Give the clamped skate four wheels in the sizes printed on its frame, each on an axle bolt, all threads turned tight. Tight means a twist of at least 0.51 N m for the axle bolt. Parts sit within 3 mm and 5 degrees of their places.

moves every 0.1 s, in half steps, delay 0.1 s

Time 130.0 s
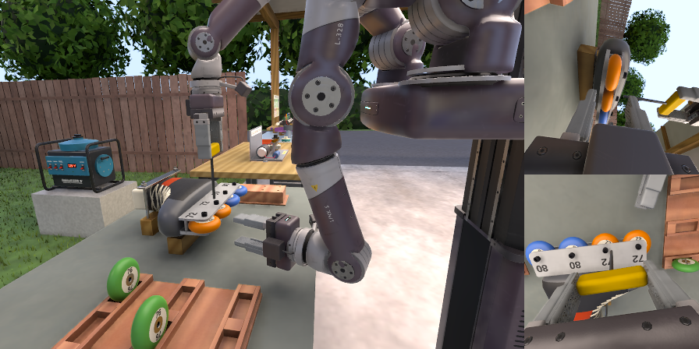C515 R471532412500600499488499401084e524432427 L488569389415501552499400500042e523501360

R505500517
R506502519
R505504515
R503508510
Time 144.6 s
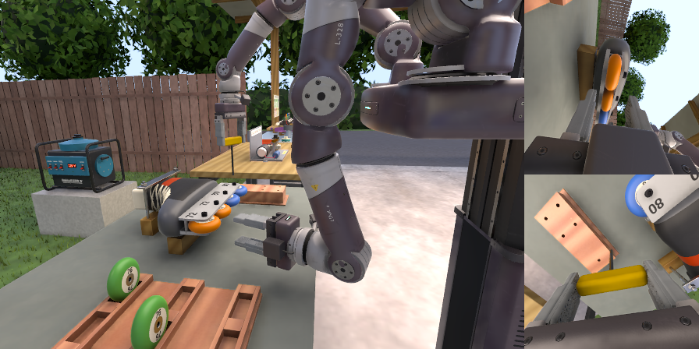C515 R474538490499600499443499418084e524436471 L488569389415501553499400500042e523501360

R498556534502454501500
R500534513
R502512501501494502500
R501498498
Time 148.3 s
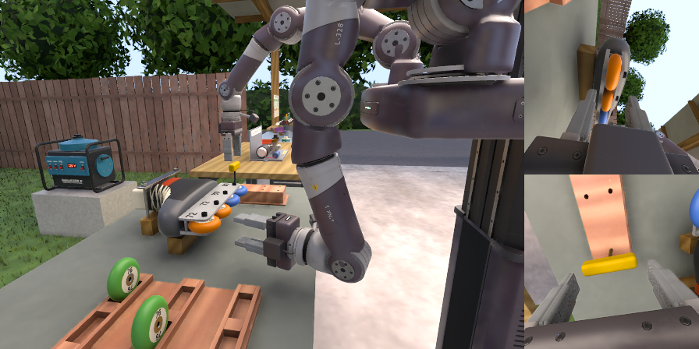C515 R474550502499600500479500402094e522448478 L488569389415501552499400500042e523501360

R501472498
R502490499
hold
hold
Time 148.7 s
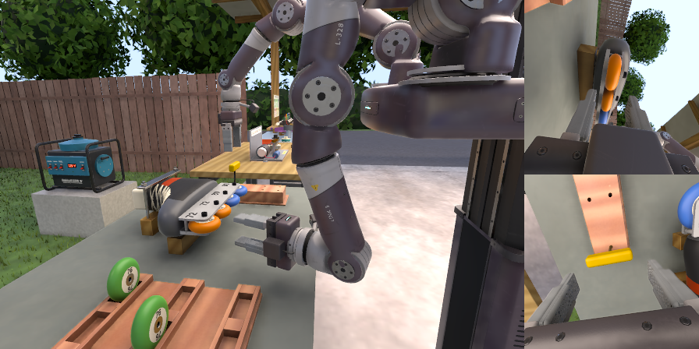C515 R474544502500600500479500402094e523443477 L488569389415501552499400500042e523501360

hold
hold
hold
hold
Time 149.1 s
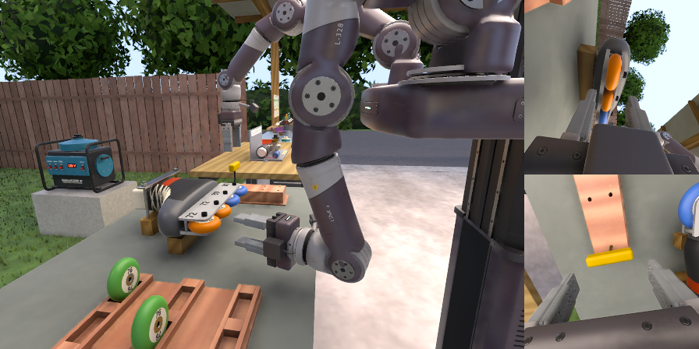C515 R474544502500600500479500402094e523443477 L488569389415501552499400500042e523501360

hold
hold
hold
hold
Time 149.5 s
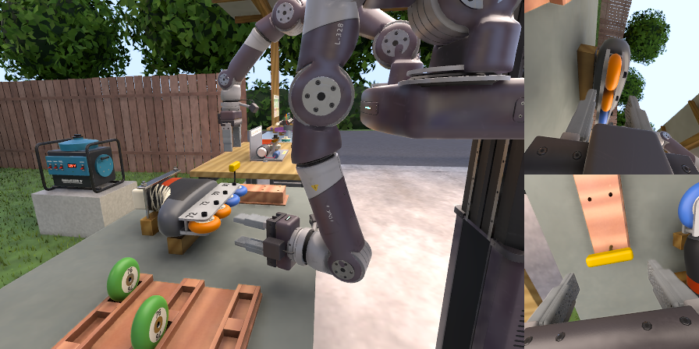C515 R474544502500600500479500402094e523443477 L488569389415501552499400500042e523501360

done
